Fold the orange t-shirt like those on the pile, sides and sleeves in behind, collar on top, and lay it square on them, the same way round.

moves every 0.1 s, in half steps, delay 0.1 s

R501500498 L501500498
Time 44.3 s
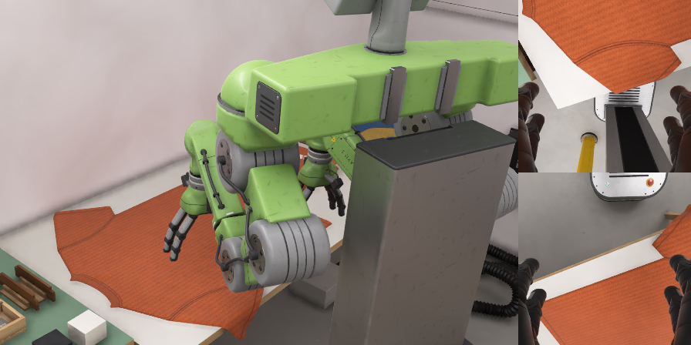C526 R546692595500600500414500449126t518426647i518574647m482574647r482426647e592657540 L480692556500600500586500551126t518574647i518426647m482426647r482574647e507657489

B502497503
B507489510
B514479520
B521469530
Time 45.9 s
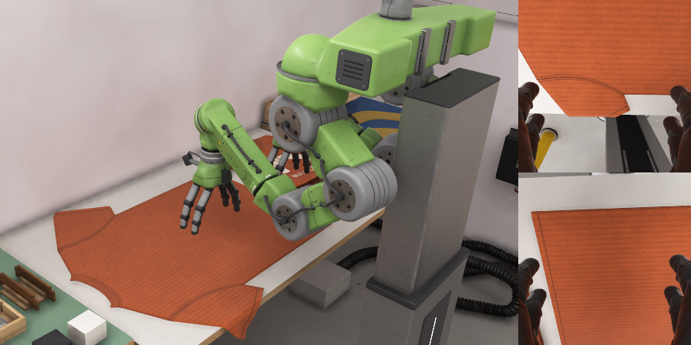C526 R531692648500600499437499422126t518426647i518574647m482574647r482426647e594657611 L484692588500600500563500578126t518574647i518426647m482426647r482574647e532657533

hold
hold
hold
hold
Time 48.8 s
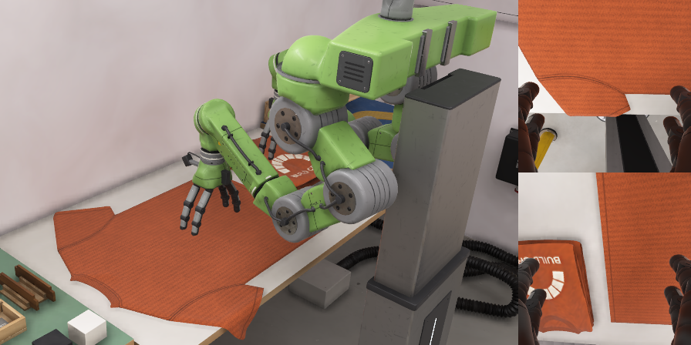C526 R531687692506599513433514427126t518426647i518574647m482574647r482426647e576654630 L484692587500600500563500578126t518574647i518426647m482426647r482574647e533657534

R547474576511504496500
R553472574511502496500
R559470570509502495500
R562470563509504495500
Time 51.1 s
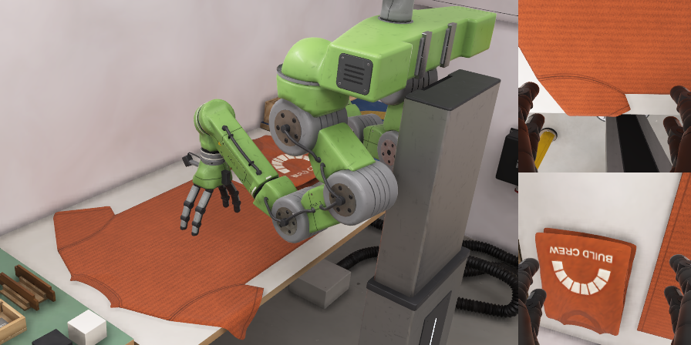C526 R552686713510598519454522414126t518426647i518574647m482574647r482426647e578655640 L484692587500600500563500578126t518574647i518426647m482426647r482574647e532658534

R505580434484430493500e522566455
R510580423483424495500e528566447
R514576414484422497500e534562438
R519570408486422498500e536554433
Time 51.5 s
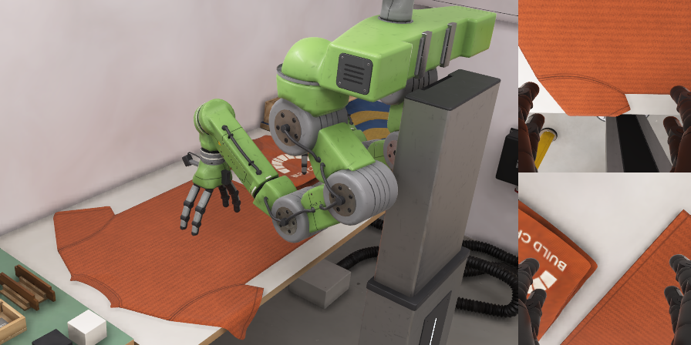C526 R553704698506599512507512401126t518426647i518574647m482574647r482426647e583669630 L484692587500600500563500578126t518574647i518426647m482426647r482574647e532657534

R522560407486426498500e539546432
R522548411487430501500e537536436
R522536420488438501500e536526439
R521528428490448502500e532516447
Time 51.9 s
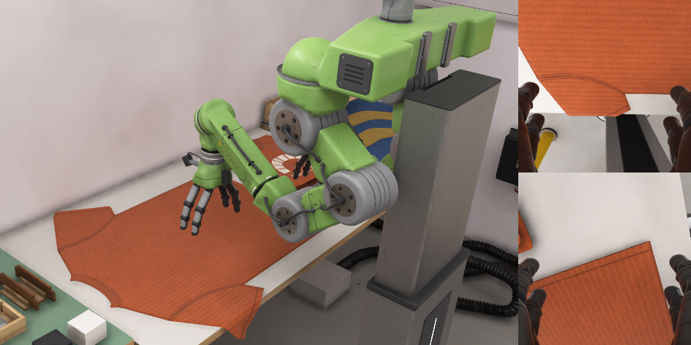C526 R557716678502600505558503419126t518426647i518574647m482574647r482426647e591680615 L484692587500600500563500578126t518574647i518426647m482426647r482574647e532657534

R519520443493460501500e525510459
R513510460496472500500e517506472
R507504479497486501500
R503502493497496501500
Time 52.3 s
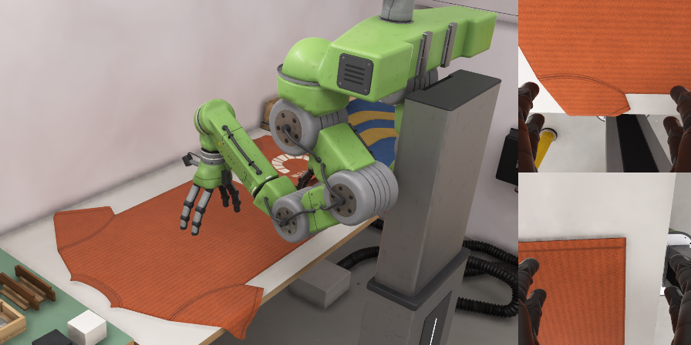C526 R560720667500600501578501437126t518426647i518574647m482574647r482426647e597683605 L484692586500600500563500578126t518574647i518426647m482426647r482574647e532657534

hold
hold
hold
hold
R500500500
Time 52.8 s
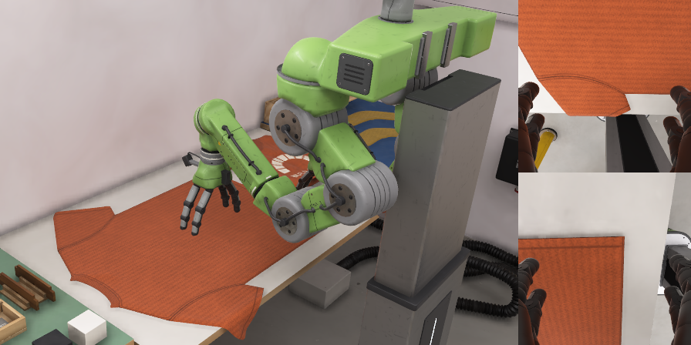C526 R560720667500600500578500438126t518426647i518574647m482574647r482426647e598682604 L484692587500600500563500578126t518574647i518426647m482426647r482574647e532658534

R501500503
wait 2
R501498498
L501500498500498500500
L500506496500494500500
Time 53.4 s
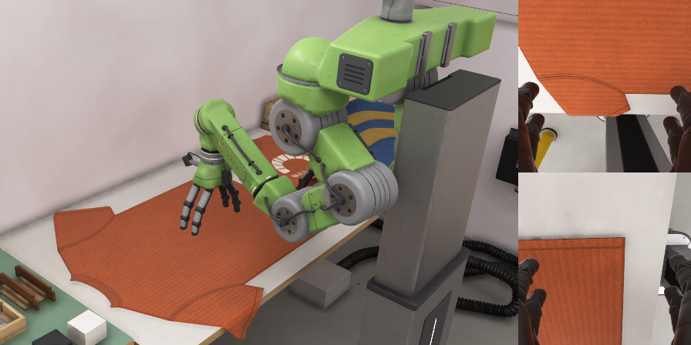C526 R560720667500600500578500438126t518426647i518574647m482574647r482426647e597683605 L484692587500600500563500578126t518574647i518426647m482426647r482574647e532658534

L500514491500484500500
L500524485500474500500
L501532478500466500500
L502538475500458500500
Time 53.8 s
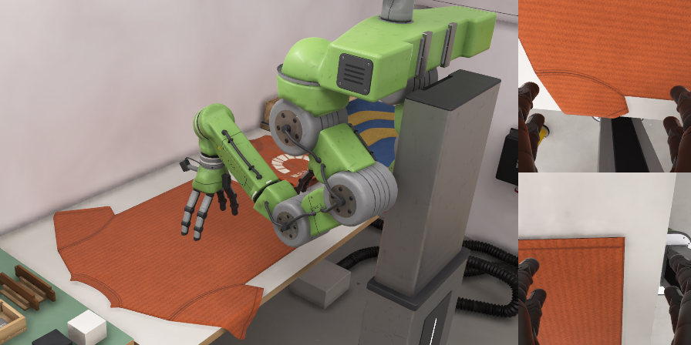C526 R560720667500600500578500438126t518426647i518574647m482574647r482426647e597682605 L484695585500600500553500585126t518574647i518426647m482426647r482574647e533661533

L504544471500450500500
L504546467500442500500
L505546463500438500500
L509546460500436500500
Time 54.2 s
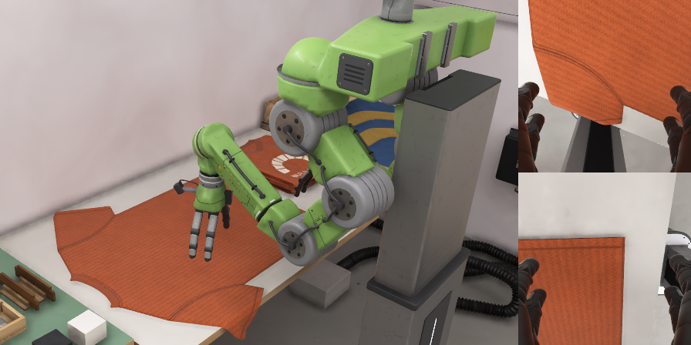C526 R560720667500600500578500438126t518426647i518574647m482574647r482426647e597682605 L484704579500600501518499598126t518574647i518426647m482426647r482574647e537670530

L513542460498436499500
L515538461498436499500
L516534463498438499500
L515528465498440499500
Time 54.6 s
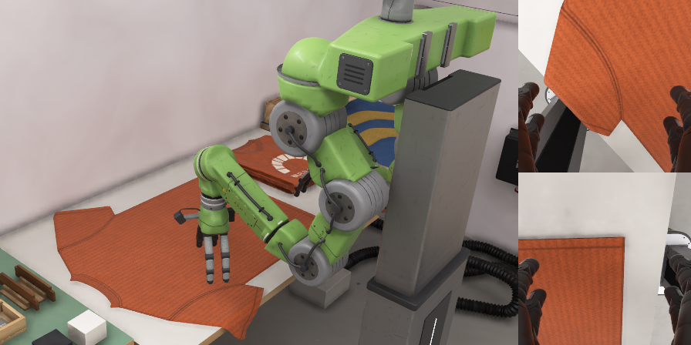C526 R560720667500600500578500438126t518426647i518574647m482574647r482426647e597682605 L486714570500600501470499595126t518574647i518426647m482426647r482574647e543679526

L516524468500446500500
L515518472500452500500
L512512477498460499500
L512508483498470499500
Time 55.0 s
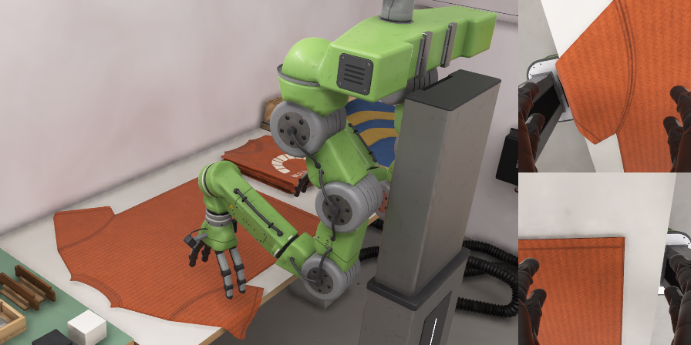C526 R560720667500600500578500438126t518426647i518574647m482574647r482426647e597682605 L489719563500600501434499575126t518574647i518426647m482426647r482574647e549684523

L509506489498480499500
L505504493500488500500
hold
hold
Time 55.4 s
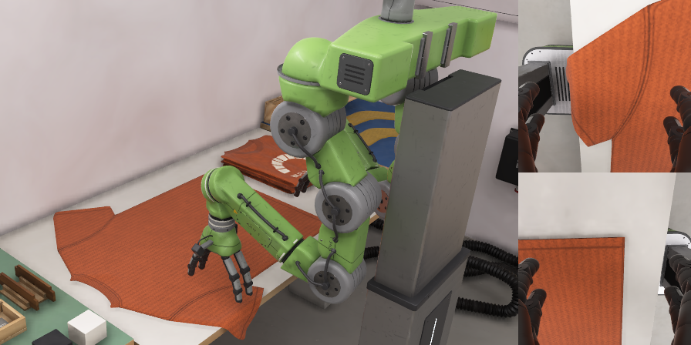C526 R560720667500600500578500438126t518426647i518574647m482574647r482426647e597682605 L491720561500600500422500562126t518574647i518426647m482426647r482574647e552684522

hold
R497500501 L497500501 B499500500
R493500506 L493500506 B496500500
R490500509 L490500509 B492500500
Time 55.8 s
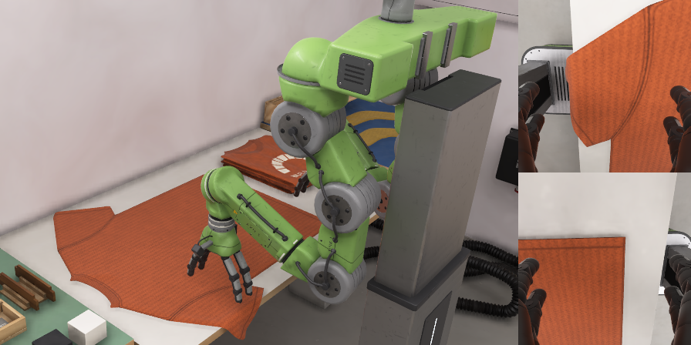C526 R560720667500600500578500438126t518426647i518574647m482574647r482426647e597683605 L491720561500600500422500562126t518574647i518426647m482426647r482574647e552685522

R487498510 L486498511 B490500500
R486498511 L486498511 B488500500
R485498513 L484498511 B488500500
R486498511 L484498511 B489500500
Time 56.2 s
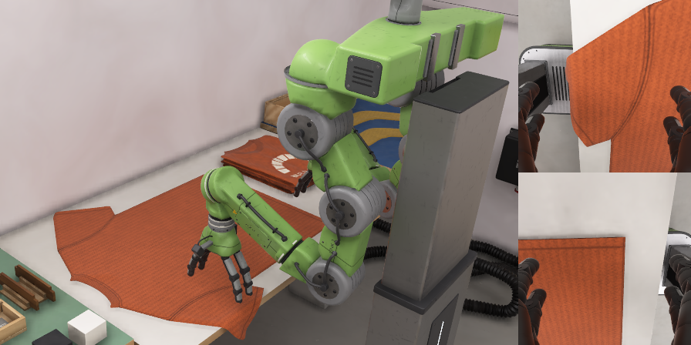C526 R560720667500600500578500438126t518426647i518574647m482574647r482426647e599683606 L491720561500600500422500562126t518574647i518426647m482426647r482574647e551685522

R488498508 L490500509 B493500500
L493500506 B496500500
R497500503
hold
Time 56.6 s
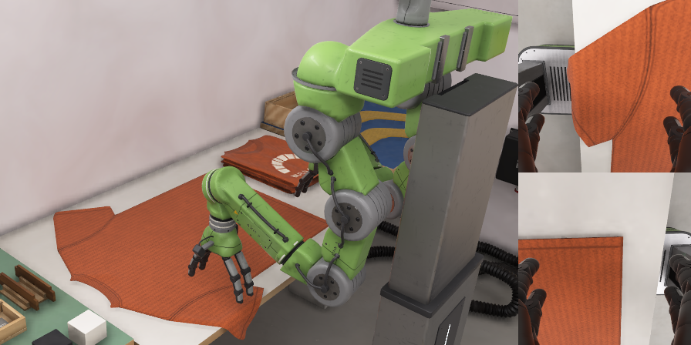C526 R561720667500600500578500438126t518426647i518574647m482574647r482426647e600683606 L491720560500600500422500562126t518574647i518426647m482426647r482574647e551685521

hold
hold
hold
R501500498t500503500i500497500m500497500r500503500 L501500498t500497500i500504500m500504500r500496500
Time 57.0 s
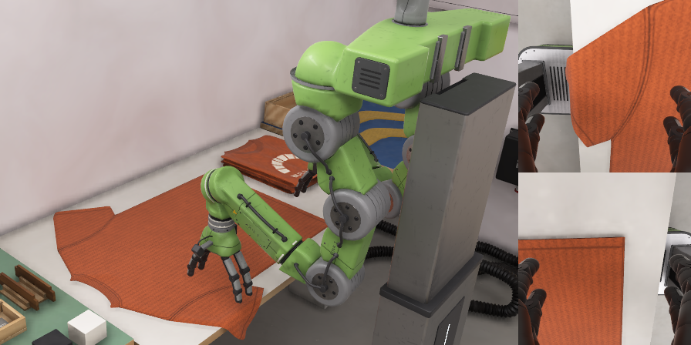C526 R560720667500600500578500438126t518426647i518574647m482574647r482426647e600683606 L491720561500600500422500562126t518574647i518426647m482426647r482574647e551685521

R501502498t500509500i500491500m500491500r500509500 L501502498t500491500i500509500m500509500r500491500
R501504498t500512500i500488500m500488500r500512500 L501504498t500488500i500512500m500512500r500488500
R503506499t500511500i500489500m500489500r500511500e502496496 L503506499t500489500i500511500m500511500r500489500
R503508499t500508500i500489500m500489500r500511500e502498496 L503508497t500492500i500511500m500511500r500489500e506498496
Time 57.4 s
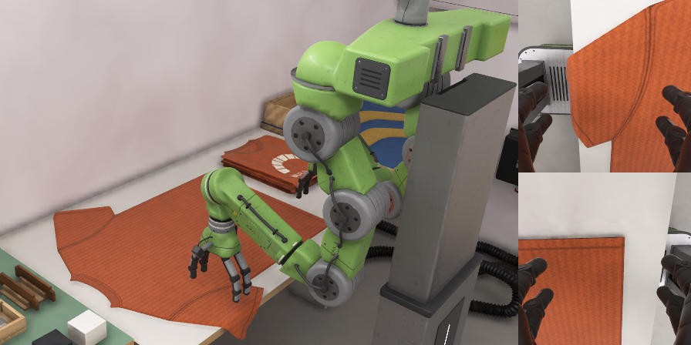C526 R560721667500600500578500438111t518436647i518564647m482564647r482436647e600683606 L491721561500600500422500562112t518564647i518436647m482436647r482564647e551686521

R501508498t500506500i500489500m500489500r500511500e501502498 L502508496t500494500i500511500m500511500r500489500e506496496
R500508500t500505500i500489500m500489500r500511500e501504498 L502510496t500495500i500511500m500511500r500489500e506498496
R501510498t500505500i500489500m500489500r500511500 L503510499t500495500i500511500m500511500r500489500e506500496
R501510498t500507500i500489500m500489500r500511500 L503508499t500493500i500511500m500511500r500489500e503500497
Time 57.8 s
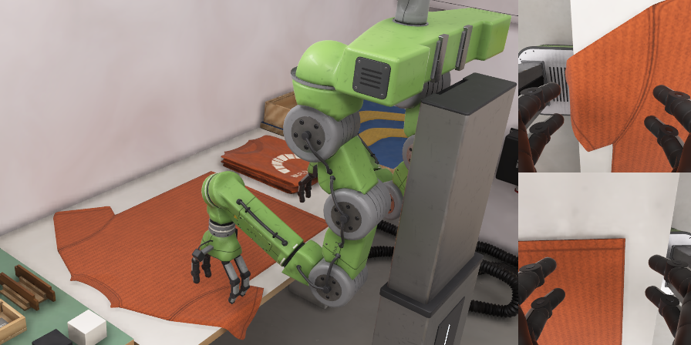C526 R560723667500600500578500438091t518444647i518551647m482551647r482449647e600683605 L492723560500600500422500562091t518556647i518449647m482449647r482551647e552685521

R501508498t500508500i500489500m500489500r500511500 L501508498t500492500i500511500m500511500r500489500
R501508498t500509500i500489500m500489500r500511500 L502508496t500491500i500512500m500512500r500488500
R503510499t500509500i500488500m500488500r500512500 L502508496t500491500i500512500m500512500r500488500
R503510499t500509500i500488500m500488500r500512500 L503510497t500491500i500511500m500511500r500489500
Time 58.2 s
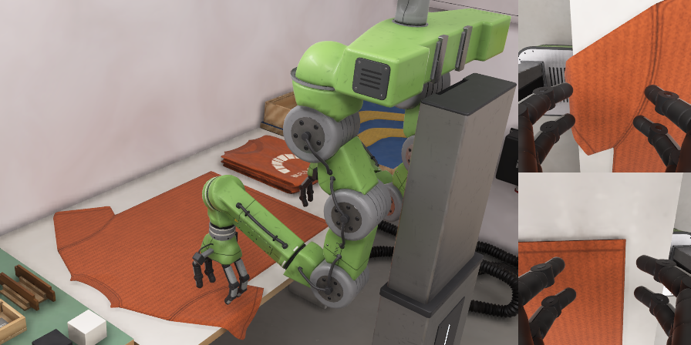C526 R560725667500600500578500438069t518454647i518538647m482538647r482462647e601684605 L492725560500600500422500562068t518546647i518462647m482462647r482538647e553686520

R501508498t500508500i500495500m500495500r500505500 L503510499t500492500i500505500m500505500r500495500
R500508500t500511500i500495500m500495500r500505500 L501510498t500489500i500504500m500504500r500496500
R500510500i500498499m500498499r500502499 L501508498t500497499i500505499m500505499r500495499
R501510498t500508498i500485496m500485496r500515496 L503508497t500487497i500522494m500522494r500478494
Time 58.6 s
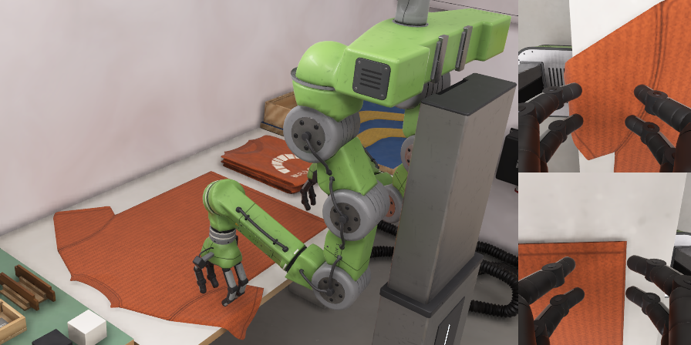C526 R561727667500600500578500438049t518465647i518530647m482530647r482470647e601685605 L492727560500600500422500562049t518535647i518470647m482470647r482530647e554686520

R501508498t500502500i500498500m500498500r500502500 L502510496t500496500i500501500m500501500r500499500
R503508499t500506499i500494499m500494499r500506499 L502510496t500492499i500507498m500507498r500493498
R503508499t500502501i500506502m500506502r500494502 L503508497t500501501i500489502m500489502r500511502
R501508498 L503508499i500493501m500493501r500507501
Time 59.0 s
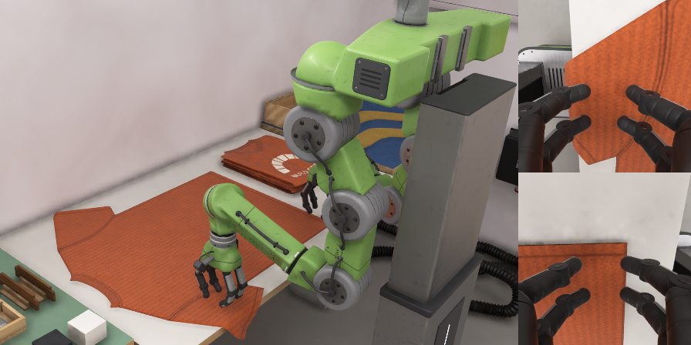C526 R561730667500600500578500438036t518472646i518524646m482524646r482476646e601686604 L492730559500600500422500562033t518528646i518479645m482479645r482521645e555686519

R500510500 L501508498
R500510500i500502500m500502500r500498500 L501510498
R501508498 L502510496
R501506498 L501508498
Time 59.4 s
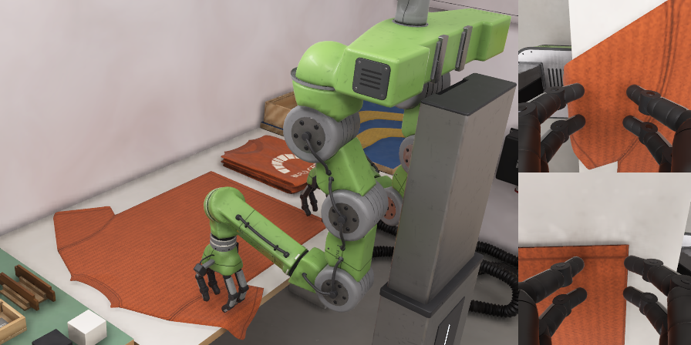C526 R561732667500600500578500438040t518472647i518528647m482528647r482472647e601686604 L493732559500600500422500562041t518529646i518472646m482472646r482528646e556687519

R503506499 L503504499
R503506499 L503504499
R501504498 L501504498
L501502498
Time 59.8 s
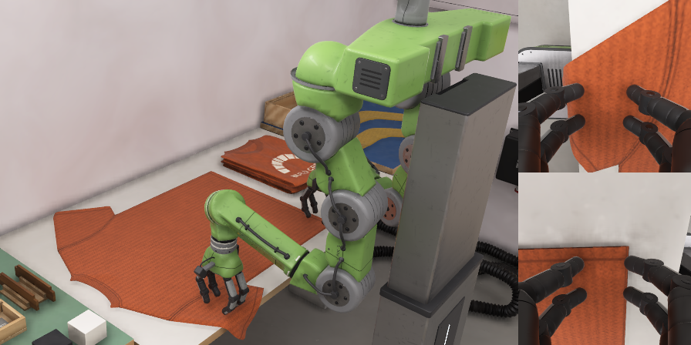C526 R561733667500600500578500438040t518472647i518528647m482528647r482472647e601687604 L493733559500600500422500562042t518529646i518471646m482471646r482529646e556687518

hold
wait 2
R503502499 L501502498
R502508501 L500508500
R500510500 L500510500
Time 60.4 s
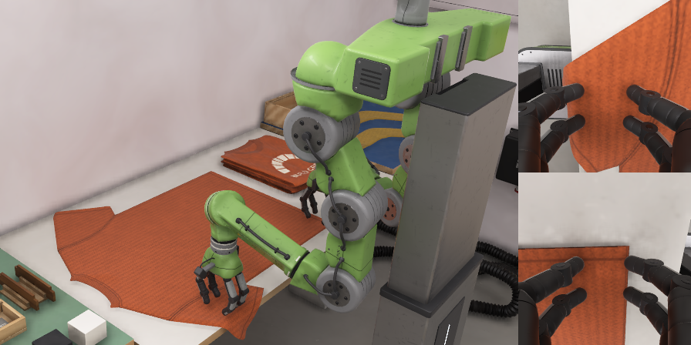C526 R561734667500600500578500438040t518472647i518528647m482528647r482472647e602687603 L493734559500600500422500562042t518529646i518471646m482471646r482529646e556687518

R501508498 L501508498
R501504498 L501506498
hold
R500500500
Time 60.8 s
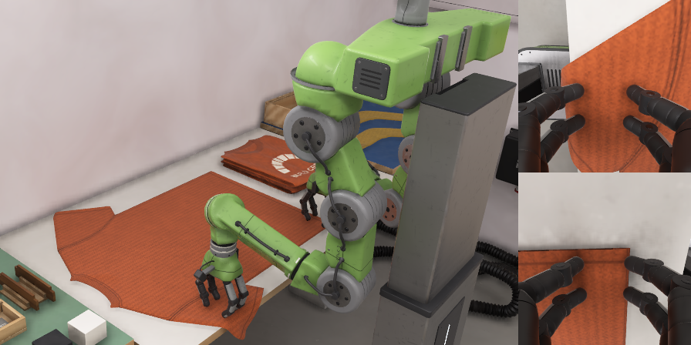C526 R561735667500600500578500438040t518472647i518528647m482528647r482472647e602687603 L493735559500600500422500562042t518529646i518471646m482471646r482529646e557687518

R500502500
R500504500 L503502499
R500504500
R501504498 L500502500
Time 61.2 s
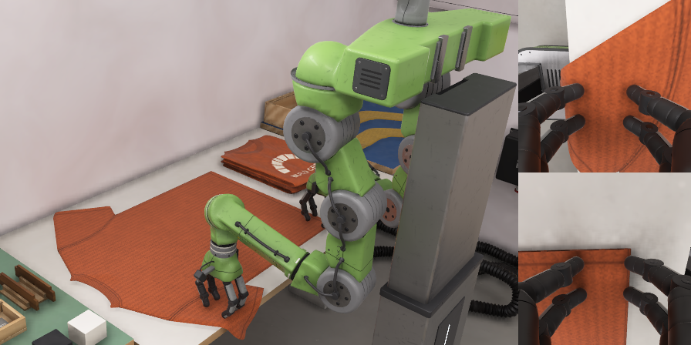C526 R561736667500600500578500438040t518472647i518528647m482528647r482472647e602687603 L493736559500600500422500562042t518529646i518471646m482471646r482529646e557687518

R501506498
R503506499
R503504499 L501502498
R501504498
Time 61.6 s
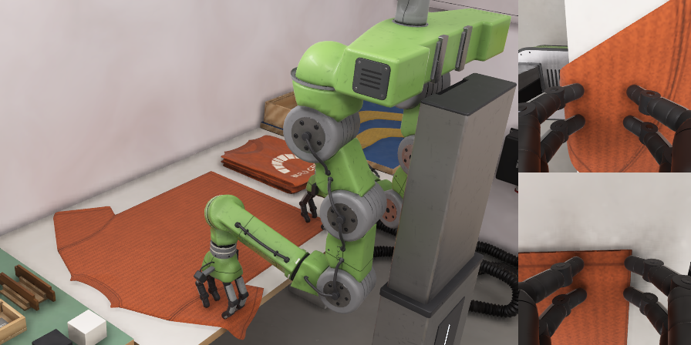C526 R561737667500600500578500438040t518472647i518528647m482528647r482472647e602688603 L493736559500600500422500562042t518529646i518471646m482471646r482529646e557687518

hold
hold
hold
Rt500500499 L500502500
R501504498
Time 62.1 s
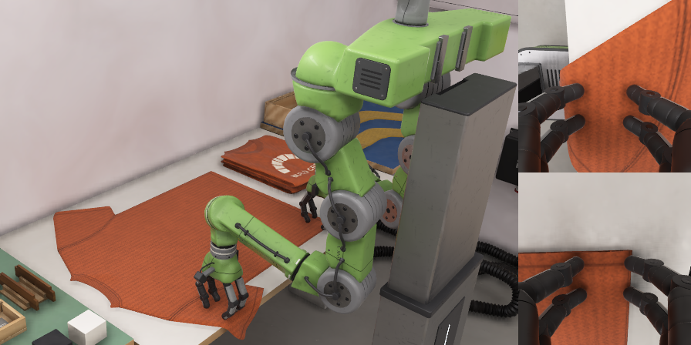C526 R561737667500600500578501438040t518472647i518528647m482528647r482472646e602688603 L493736559500600500422500562042t518529646i518471646m482471646r482529646e557687518

L500502500
Rt500499500 L502502501
hold
R500506500 L501502498
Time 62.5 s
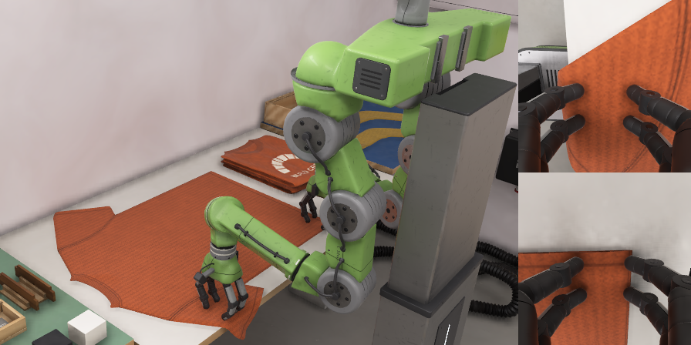C526 R561738667500600500578501438040t518472646i518528646m482528647r482472646e602688603 L493737559500600500422500562042t518529646i518471646m482471646r482529646e557687518

Rr500499501 L501502498
R503504499t500500501 L500502500
hold
L500504500
R501506498
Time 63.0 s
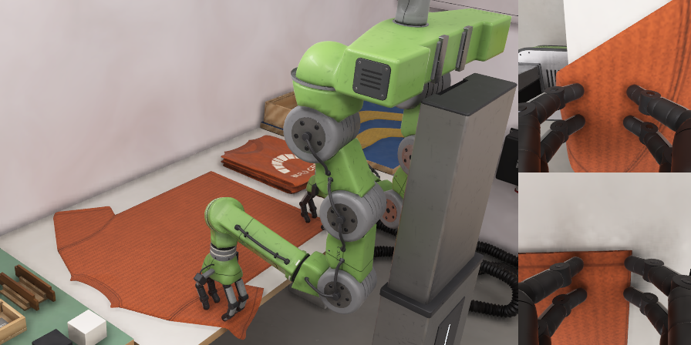C526 R561738667499600500578501438040t518472647i518528646m482528646r482473647e602688603 L493738559500600500422500562042t518529646i518471646m482471646r482529646e557687518

L502504501i500499501
Lm500499501r500501501
Rr500498500 L500504500t500500501
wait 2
Ri500501501r500498501
Rt500503500i500497500m500497500r500502500 Lt500496500i500503500m500503500r500497500
R500504500t500505500i500495500m500495500r500504500 L499504502t500494500i500505500m500505500r500495500
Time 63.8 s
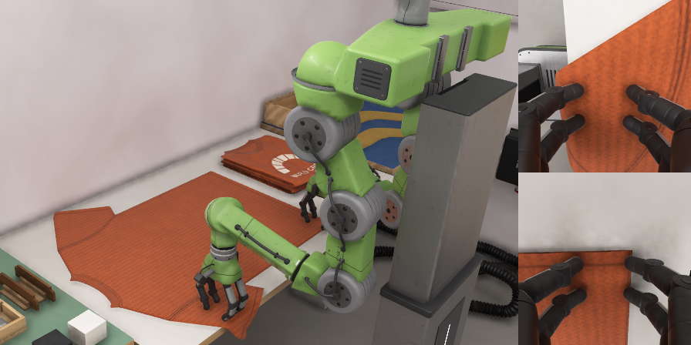C526 R561738667499600501578501438040t518472647i518528647m482528646r482472646e602688603 L493738559500600500422500562041t518529647i518471647m482471647r482528647e557687518

R497506501t500505500r500505500 L497504503r500495500
R497504503t500505500i500495500m500495500 L497504503t500494500i500505500m500505500r500495500
R497504501t500505500i500495500m500495500r500504500 L497504503t500494500i500505500m500505500r500495500
R497506501t500505500i500495500m500495500r500504500 L497504503t500494500i500505500m500505500r500495500
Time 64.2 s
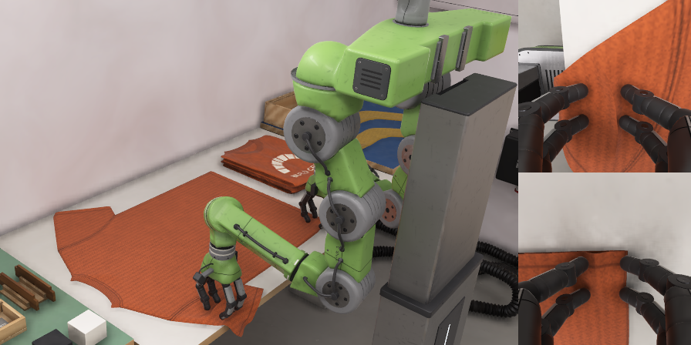C526 R560738667499600500578501438029t518478647i518523646m482523646r482477646e602688603 L492738559500600500422500562030t518522647i518476646m482476646r482523647e556687518

R497506501t500505500i500495500m500495500r500504500 L497504501t500494499i500505500m500505500r500495500
R497504501t500505500i500495500m500495500r500504500 L497504501t500494499i500504500m500505500r500495500
R497504501t500505500i500496500m500495500r500504500 L497502503t500494500i500504500m500505500r500495500
R497506501t500505500i500495500m500495500r500504500 L497502503i500504500m500504500r500495500
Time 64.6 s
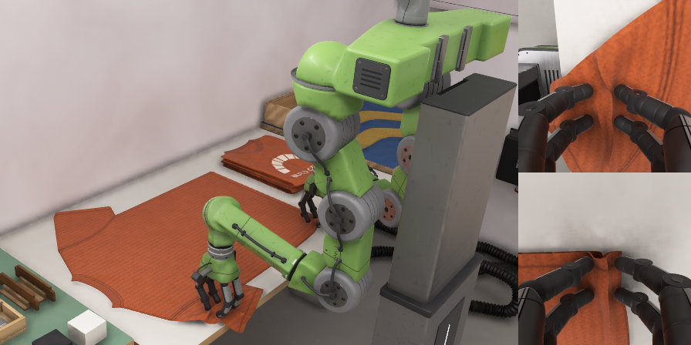C526 R559738668500600501578501438018t518483646i518517646m482517646r482481646e601688604 L491738560500600500422500562019t518516646i518481646m482482646r482518647e555688519

R497506501t500505500i500496500m500495500 L497504503t500495500i500504500m500504500r500495500
R497506501t500504500i500496500m500495500r500503501 Lt500495500i500504500m500504500r500495500
R497506501t500504500i500496500m500495500r500503501 L499504502t500495500i500504500m500504500r500495500
R497506501t500504500i500495500m500495500r500503501 L497504503t500495500i500504500m500504500r500495500
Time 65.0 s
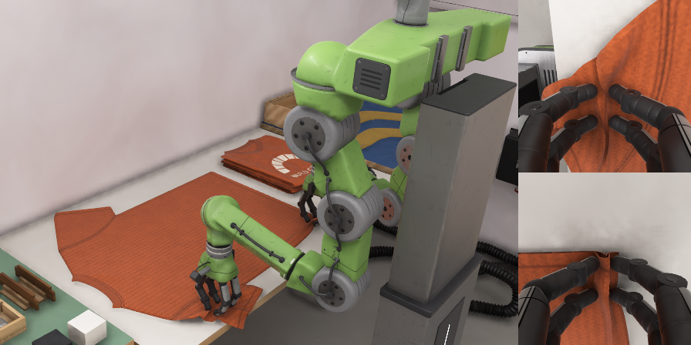C526 R558738669500600501578501438008t518489646i518513646m482512647r482486646e600688605 L490738561500600500422500562009t518510647i518485646m482486646r482512647e554688520

R497506501t500504500i500495500m500495500r500504500 L497504503t500495500i500504500m500504500r500495500
Rt500504500i500495500m500495500r500504500 Lt500495500i500504500m500505500r500495500
Rt500505500i500494500m500494500r500505500 L500502500t500495500i500504500m500505500r500495500
R501506498t500505500i500498499m500493499r500505500 Lt500494500i500505500m500505500r500495500
